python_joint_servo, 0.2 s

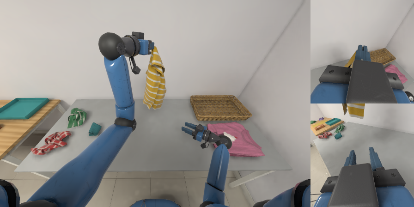R joints 27 1 114 72 -84 -61, 528 -203 1066, 62 75 -23, 77 -64 -4, 40. L joints -13 63 114 17 -98 -1, 651 20 1527, 85 -49 -17, -50 -87 0, 2. Torso joints 717. Base. Head 0 42. Camera 114 0 1650, 74 0 -67, 0 -100 0
right.servo_j([0.463, 0.014, 1.986, 1.265, -1.468, -1.060])
right.gripper.move(0.040)
left.servo_j([-0.224, 1.104, 1.998, 0.295, -1.707, -0.014])
left.gripper.move(0.002)
torso.move(0.717)
base.move(0.000, 0.000, 0.000)
head.move(0.000, 0.734)

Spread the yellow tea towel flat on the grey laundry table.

right.servo_j([0.452, 0.017, 1.909, 1.396, -1.455, -1.126])
left.servo_j([-0.175, 1.113, 2.000, 0.430, -1.720, -0.014])
left.gripper.move(0.000)
head.move(0.000, 0.736)
